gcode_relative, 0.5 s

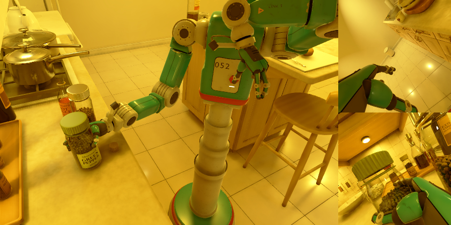R 456 -312 75, 97 24 -3, 24 -97 6, 54, tips 14 -3 81, 13 64 83, 3 57 83, -9 58 81, -18 63 70. L 290 50 209, 0 0 -100, -65 -76 0, 63, tips 10 8 81, 16 -69 82, 4 -70 83, -7 -26 44, -14 -25 40. Camera 777 2 463, -78 -22 -59, -29 96 2

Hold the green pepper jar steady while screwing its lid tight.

T1 G91 G1 X-7.6 Y45.6 Z15.6 A0.1 B0.2 C6.8 S38.3
T1 M100 (thumb) -2.1 0.1 -0.5
T1 M100 (index) 0.8 -1.9 -1.1
T1 M100 (ring) 0.3 -0.9 0.0
T1 M100 (little) -0.1 -1.2 0.6
T2 G91 G1 X19.5 Y-25.4 Z-1.1
